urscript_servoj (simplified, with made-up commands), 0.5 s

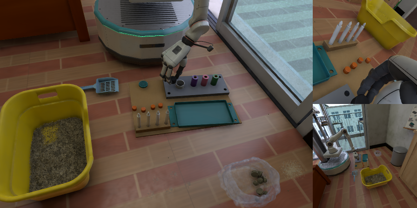R joints -30 59 114 113 -45 0, 495 91 100, 0 -2 -100, 46 -89 1, 30, tips 21 41 176, 34 94 178, 9 91 177, -14 60 80, -31 59 72. Torso joints 24. Base. Camera 1289 -137 895, -61 11 -78, 14 99 4
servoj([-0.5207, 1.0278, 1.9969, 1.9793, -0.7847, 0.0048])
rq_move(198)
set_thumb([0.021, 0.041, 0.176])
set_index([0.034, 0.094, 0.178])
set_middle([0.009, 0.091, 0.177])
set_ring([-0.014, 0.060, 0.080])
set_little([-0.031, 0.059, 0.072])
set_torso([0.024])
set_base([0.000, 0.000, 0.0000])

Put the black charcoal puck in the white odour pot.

servoj([-0.6113, 1.0566, 1.9386, 2.0780, -0.7890, -0.0460])
rq_move(226)
set_thumb([0.023, 0.052, 0.173])
set_index([0.033, 0.087, 0.176])
set_middle([0.009, 0.087, 0.176])
set_ring([-0.015, 0.060, 0.080])
set_little([-0.030, 0.059, 0.072])
set_base([0.000, 0.000, 0.0003])
